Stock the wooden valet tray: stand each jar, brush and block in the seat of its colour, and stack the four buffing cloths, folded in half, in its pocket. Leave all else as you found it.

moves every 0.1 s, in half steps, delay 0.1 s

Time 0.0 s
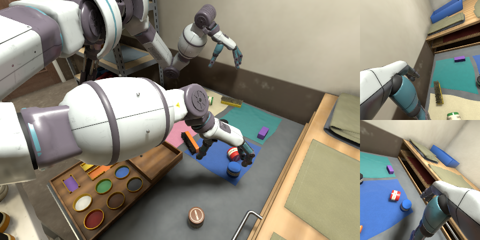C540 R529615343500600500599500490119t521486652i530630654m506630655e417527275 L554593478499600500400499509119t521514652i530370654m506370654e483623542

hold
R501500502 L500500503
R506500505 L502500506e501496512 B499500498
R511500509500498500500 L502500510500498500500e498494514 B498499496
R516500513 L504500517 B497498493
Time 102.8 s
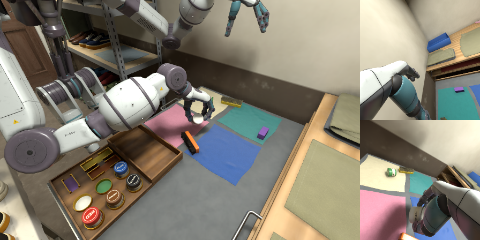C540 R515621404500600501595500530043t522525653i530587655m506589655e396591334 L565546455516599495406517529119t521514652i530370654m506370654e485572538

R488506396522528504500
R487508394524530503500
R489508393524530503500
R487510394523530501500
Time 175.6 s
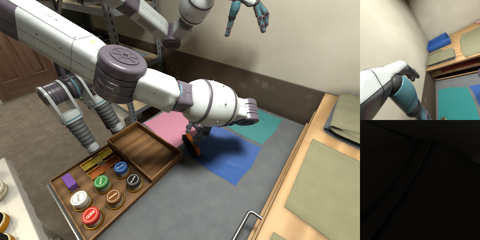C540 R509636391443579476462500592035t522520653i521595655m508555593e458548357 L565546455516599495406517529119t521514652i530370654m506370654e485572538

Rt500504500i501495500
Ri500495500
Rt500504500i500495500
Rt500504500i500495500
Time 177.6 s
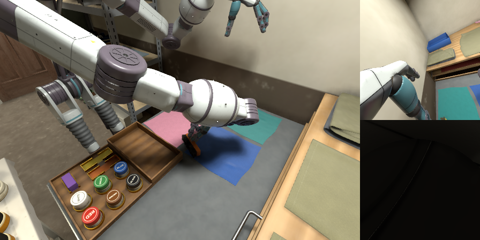C540 R509636391443579476462500592000t521544653i525566655m508555593e458548357 L565546455516599495406517529119t521514652i530370654m506370654e485572538

R500484500t500492500i497517501 L490504490501510502500t500492501i500508501m500509500
R500472500t500489500i498512500 L482510481502518503500t500490501i500509500m500510500
R500456500t500489500i499511499 L475514471502524503500t500490500i500510500m500510500
R499442496t500489500i499509499 L468520461502530506500t500489500i500510500m500511500
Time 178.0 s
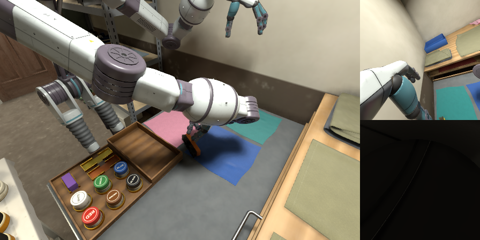C540 R509633391443579476461500592010t521537653i523581656m508555593e457547354 L563547453515599495408516535106t522505653i530380655m506379654e485572538

R496432491503502498500t500489500i499511499e490466441 L463522458502536506500t500489500i500510500m500511500
R488432472509504496500t500488500i499511500e477464418 L462524456503538505500t500489500i500511500m500511500
R482438454516506491500t500488500i499511500 L461526459503538505500t500497500i500501500m500501500
R474454438520508491500t500488500i499511500 L461532459503538505500t500488500i500506500m500503500
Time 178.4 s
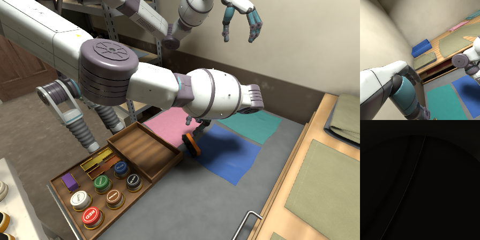C540 R508621389445580478462499592030t521524653i522593655m508555593e455540343 L556551445511599494418512556079t522491653i530393655m506392654e484573538

R470464429524510488500t500491500i500509500 L463534460502538503500t499500500i500502500m500502500
R467472425525510487500e428496401 L464536462502538503500t500498500i500504500m500505500
R469472424524510486500e426494408 L465538464501538502500t500495500i500504500
R470472426524508486500e427494419 L467538467501538502500t501484498i500509499m500505499
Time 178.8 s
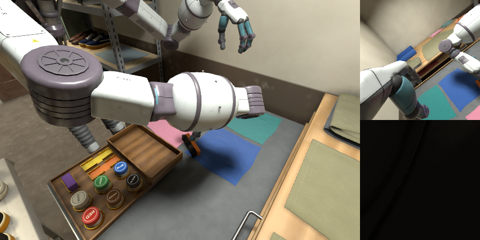C540 R503613376451587493466488593048t521512653i521605655m508555593e443538322 L548558437507600495435508576070t521487653i530397655m506396654e482574538

R468474427525510487500e425500428 L467540470501538502500t500499500i500501500m500501500
R468476427525510487500e424502433 L467540470501538502500t500506500i500497500
R468474427524510486500e426502439 L468540469501538502500
R470474429524508486500e428502446 L469538470503538500500
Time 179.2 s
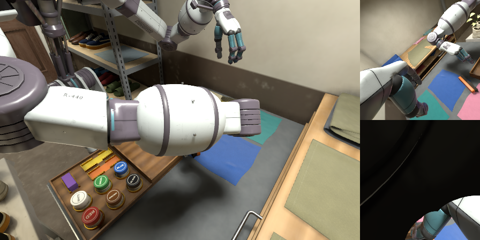C540 R497608362461591511470476592049t521511653i522605655m508555593e428537306 L541566431505600494458507590062t522482653i530400655m506398654e481575538

R470474429524508486500e430500452 L471536472502538499500
R467476428524508488500 L471538472502538499500
R468474427522508487500 L471536472501538502500
R470476429522508487500 L469536470503538500500
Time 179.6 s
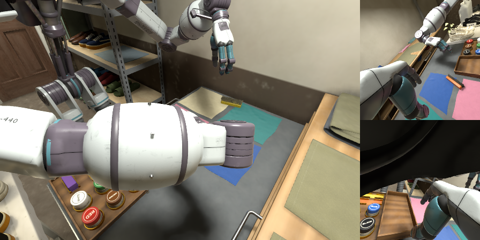C540 R491602349471592528473464589049t521511653i522605655m508555593e413537296 L535573425504600495483506598068t522486653i530398655m506398654e481577536

R470480433522508487500e442502472 L471536472503538500500
R475482444519506489500e455498478 L471536472503538500500
R482484457514504492500 L471534472501538502500
R488492472509502496500 L471538472501538502500
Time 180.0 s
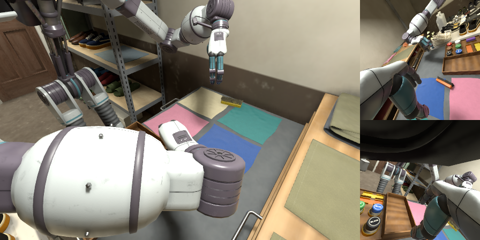C540 R486597336482589543473454585049t521511653i522605655m508555593e400537290 L529580419503600496510504599068t522486653i530398655m506398654e483577533

R493494483506502498500 L471536472503538500500e510510466
R496496491 L471536472503538500500
L469536470503538500500
R500500500500500500500 L469536470502538499500
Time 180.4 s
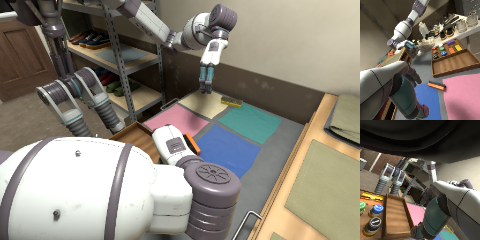C540 R484596332485587548474450582049t521511653i522605655m508555593e397538289 L522588414501600497536503593068t522486653i530398655m506398654e485579526

L468536471502538499500
L467538470503538500500
L468538469503538500500
L467540467503538500500
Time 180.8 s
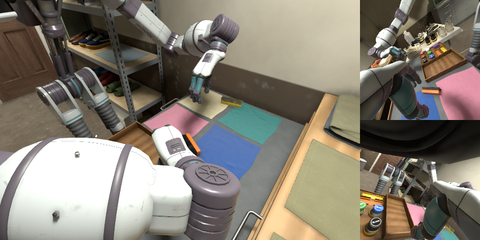C540 R484596332485587548474450582049t521511653i522605655m508555593e397538289 L516595408501600498560502580068t522486653i530398655m506398654e487580519

L465540468503536500500
L464542466503538500500
L464548466502536499500
L464566466502536499500
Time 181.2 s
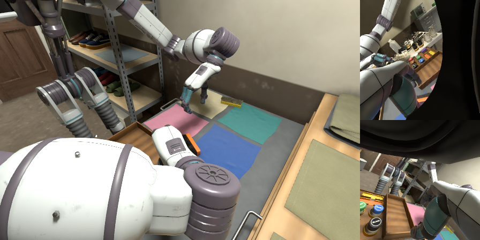C540 R484596332485587548474450582049t521511653i522605655m508555593e397538289 L509603402500600499579501562068t522486653i530398655m506398654e489581510

L467582470502530499500
L476586476502524499500
L482576481500516500500
R500500500 L489554488500510500500
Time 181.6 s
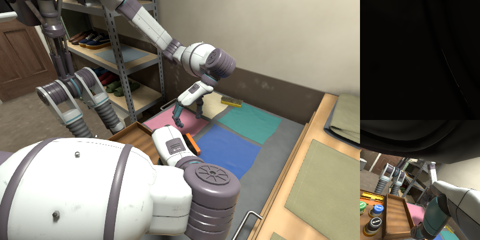C540 R484596332485587548474450582049t521511653i522605655m508555593e397538289 L503618396500600500590500543068t522486653i530398655m506398654e488584502

L494534495
L498514497
hold
hold
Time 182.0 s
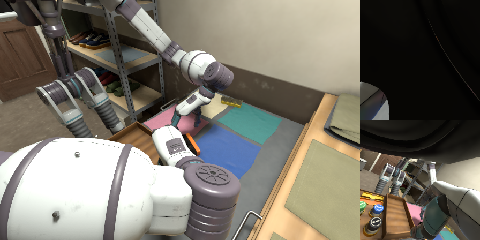C540 R484596332485587548474450582049t521511653i522605655m508555593e397538289 L501626394500600500592500539068t522486653i530398655m506398654e486586500

L500500500500502500500
hold
hold
hold
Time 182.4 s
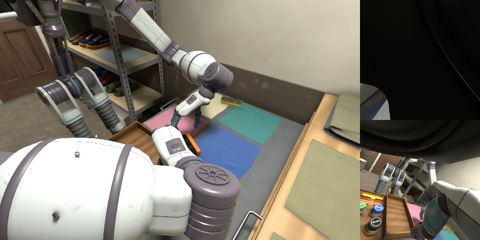C540 R484596332485587548474450582049t521511653i522605655m508555593e397538289 L501627394500600500592500538068t522486653i530398655m506398654e487586500

Rt500498500i500502500m500500501
Rt500493501i502508501m499502516
Rt500484501i505515501m498519543
Rt501484500i506516500m497556556
Rt501483497i506515498m498570542
Rm499555517
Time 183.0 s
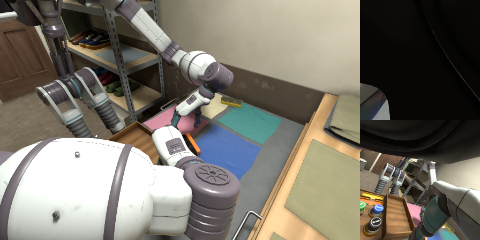C540 R484596332485587548474450582081t521496654i526620656m506574637e397538289 L501626394500600500592500538068t522486653i530398655m506398654e487586500

hold
Rm500509499
hold
hold
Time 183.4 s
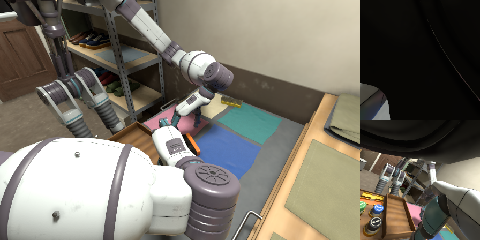C540 R484596332485587548474450582119t522486652i529629654m505629655e397538289 L501626394500600500592500538068t522486653i530398655m506398654e487586500

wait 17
L500502500t500497500i500502500m500502500
L502506499t500495500i500505500m500505500
L502514499
L502520499500498500500t500496500i500502500m500501500
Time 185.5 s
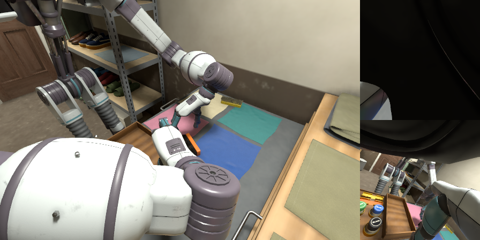C540 R484596332485587548474450582119t522486652i529629654m505630654e397538289 L501627394500600500592500538064t522484653i530400655m506400654e487586500

L502528499t500489499i500506499m500503499
L503532498t500501500i500501500m500501500
L503534498t500502500
L502534499
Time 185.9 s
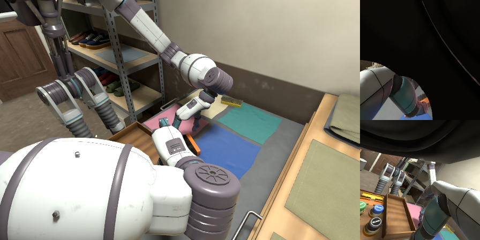C540 R484596332485587548474450582119t522486652i529629654m505630654e397538289 L502632393500600500592500539051t522476653i530405654m506404654e485587500

L500534500
L500534500
L500530500
L500524500
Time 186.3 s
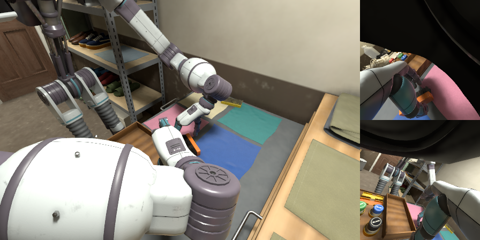C540 R484596332485587548474450582119t522486652i529629654m505630654e397538289 L502639393500600500592500539057t522481653i530404655m506403654e484588499

L500518500
L500510500
L500504500
hold
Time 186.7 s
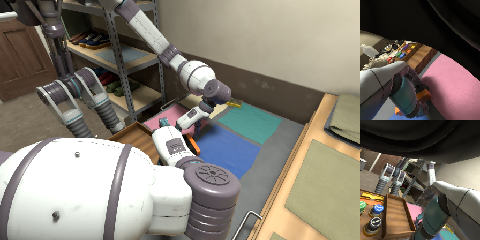C540 R484596332485587548474450582119t522486652i529629654m505630654e397538289 L502643393500600500592500539057t522481653i530404655m506403654e483589499

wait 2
Lt500497500i500503500m500503500
Lt500495500i500505500m500505500
Li500505500m500505500
Lt500496500i500505500m500505500
Lt500497500i500505500m500505500
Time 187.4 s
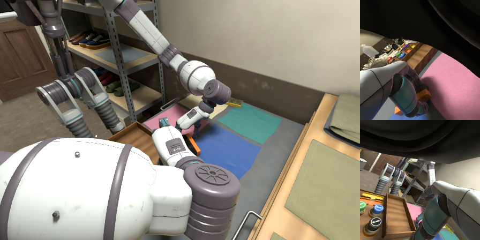C540 R484596332485587548474450582119t522486652i529629654m505630654e397538289 L502643393500600500592500539049t522477653i530408655m506408654e483589499

Lt500497500i500505500m500505500
Lt500496500i500505500m500505500
Lt500496500i500505500m500505500
Lt500496500i500505500m500505500
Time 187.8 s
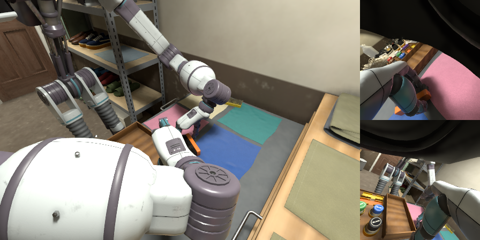C540 R484596332485587548474450582119t522486652i529629654m505630654e397538289 L502643393500600500592500539039t522473653i530414655m506414654e483589499

Lt500501500i500505500m499500500
Lt500498500i500501500m500501500
Lt500492499i500504499m500502499
Lt501485497i500506498m500504498
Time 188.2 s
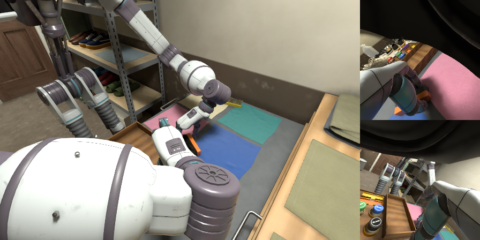C540 R484596332485587548474450582119t522486652i529629654m505630654e397538289 L502643393500600500592500539036t522473653i530418655m506416655e483589499

Lt501485496i500508497m500505498
Lt501485497i500509498m500506499
Li500510498
hold
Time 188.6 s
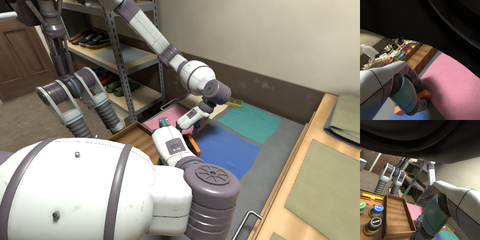C540 R484596332485587548474450582119t522486652i529629654m505630654e397538289 L502643393500600500592500539033t522470653i530417654m506416654e483589499

Lm500506498
hold
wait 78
Rt500508502i500498501m501497501 L500492500
Rt500512502i500495501m501494501 L500478500e498502501
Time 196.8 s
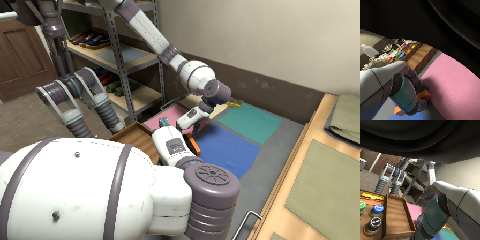C540 R484596332485587548474450582119t522486652i529629654m505630654e397538289 L502643393500600500592500539033t522471653i530418655m505417655e483589499

Rt500514501i500492500m500491500 L500454500
Rt500512500i500490500m500489500 L500436500
Rt499511500i500490500m500489500 L503416498498506497500
Rt499510500i500490500m500489500 L503414498497512492500
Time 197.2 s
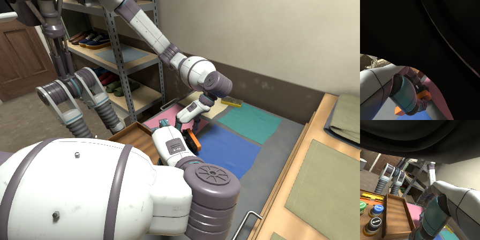C540 R484596332485587548474450582096t522503653i529618655m506619655e397538289 L502633393500600500592500539033t522471653i530418655m505417655e484588499

Rt500508500i501490500m500489500 L506436498495520486500
Rt500506500i501490500m500489500 L510466498492526481500
Rt500504500i500489500m500489500 L509488496491528480500
Rt500503500i500495500m500495500 L511490495491528480500
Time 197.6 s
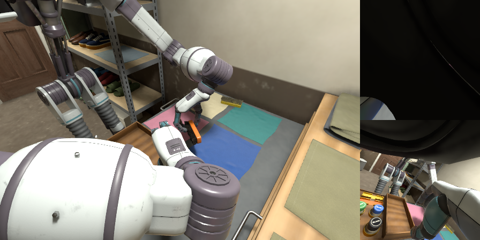C540 R484596332485587548474450582073t521512653i530605655m506605655e397538289 L504622393511599494596491525033t522471653i530418655m505417655e489584499

Rt500503500i500496500m500496500 L510492498491530480500
Rt500499500i500499500m500499500 L510494498491530480500
Rt500503500i500496500m500498500 L510494498491528480500
Rt500501500i500499500 L510494498491528480500
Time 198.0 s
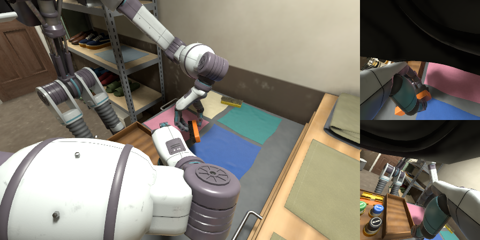C540 R484596332485587548474450582066t521514653i530600655m506600655e397538289 L507621391522596484597478506033t522471653i530418655m505417655e492581500

Rt500502500i500499500 L509494499491530480500
Rt500501500i500501500 L509496499490530478500
L510494498490528478500
L512494499490528478500
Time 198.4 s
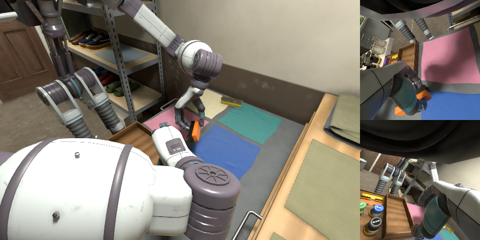C540 R484596332485587548474450582063t521516653i530599655m506599655e397538289 L509619390532591472593464489033t522471653i530418655m505417655e494579503

L512494499491528480500
L512494499491530480500
R502500503 L510494498491530480500
R506500508 L512494499490528478500
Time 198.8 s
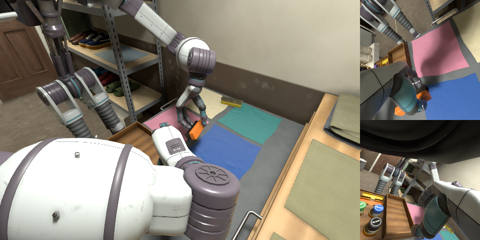C540 R484596332485587548474450582063t521516653i530599655m506599655e397538289 L512618389537583459583450473033t522471653i530418655m505417655e496576507

R511502516 L510496500490528478500
R517502525 L510496500490528478500
R524502534e522502511 L513496501491530480500
R530502543e529502514 L513496498491530480500
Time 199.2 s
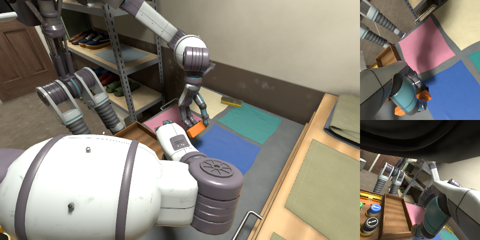C540 R487596335484587548474450582063t521516653i530599655m506599655e399539290 L514617389539574446568437463033t522471653i530418655m505417655e497573512

R536502551e534504518 L514496500491528480500
R538504554e537510521 L514496500490528478500
R540504557e538510522 L513496498490528478500
R540504557e537510525 L514494500490530478500
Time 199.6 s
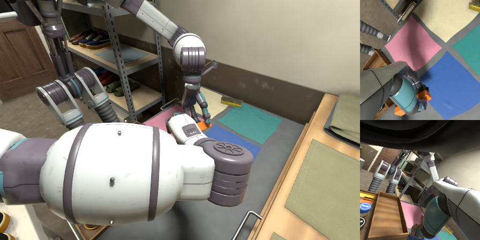C540 R494597346484587548474450582063t521516653i530599655m506599655e406540293 L517616388537565433549425455033t522471653i530418655m505417655e498570517

R538504559e538510527 L514494500491530480500
R540502557e538508527 L516494499491528480500
R540504557e539508529 L513496498492526481500
R540504557e539508529 L513496498491522484500
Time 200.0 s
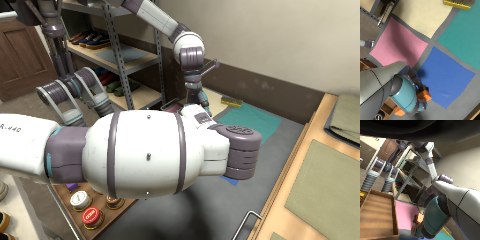C540 R502598357484587547474450582063t521516653i530599655m506599655e414541299 L520614387531555423529417452033t522471653i530418655m505417655e498567523

R537502552e537506528 L512496499494516487500
R532504549e533506526 L506500501497510492500
R526502538 L501498502498504497500
R521502530 L500498500
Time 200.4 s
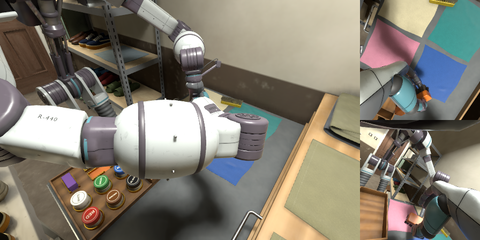C540 R509598368484587548474450582062t521516653i530599655m506599655e422543305 L521614386527550418517414453033t522471653i530418655m505417655e498565526

R514502520
R509502513
hold
hold
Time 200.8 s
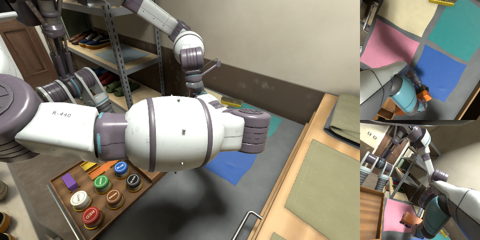C540 R512599371484587548474450582062t521516653i530599655m506599655e425544308 L521614386527550418517413453033t522471653i530418655m505417655e498565527

R500500500
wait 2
R500504500t500503500i500496500m500496500
R500508503t500505500i500495500m500495500
R499516506
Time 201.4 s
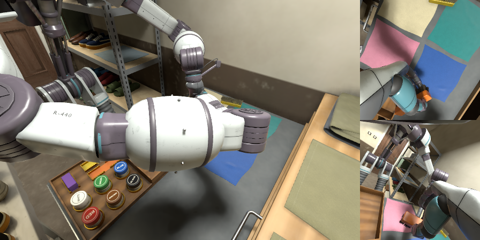C540 R512599372485587548474450582059t521518653i530597655m506597655e425544308 L521614386527550418517413453033t522471653i530418655m505417655e498565527

R498524511t500504500
R499530513t499500500
R498534514t500501500e504510509
R499530513
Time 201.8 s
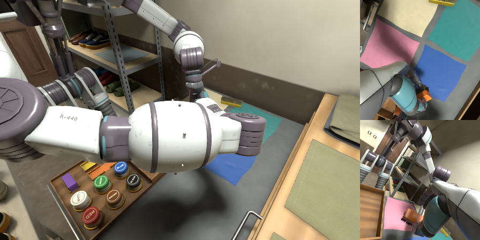C540 R512604374485587548474450582053t521521653i530594655m506594655e425546310 L521614386527550418517413453033t522471653i530418655m505417655e498565527

R498528511
R499520508
R499514506
hold
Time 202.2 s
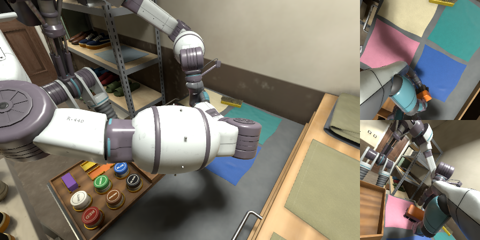C540 R511609376485587548474450582052t521522653i530594655m506594655e426548311 L521614386527550418517413453033t522471653i530418655m505417655e498565527

hold
hold
R498504504t500502500i500498500m500498500
R499506508t500505500i500495500m500494500
Ri500495500
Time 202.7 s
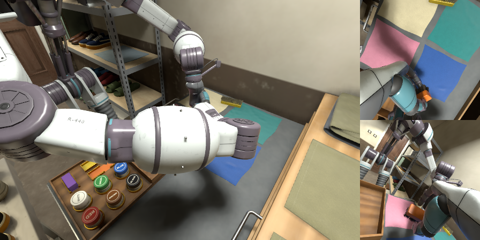C540 R511610376485587548474450582050t521523653i530593655m506593655e426549312 L521614386527550418517413453033t522471653i530418655m505417655e498565527

R500502503t500505500i500495500m500494500
Rt500504500i500495500m500494500
Rt500504500i500495500m500494500
Rt500504500i500495500m500494500
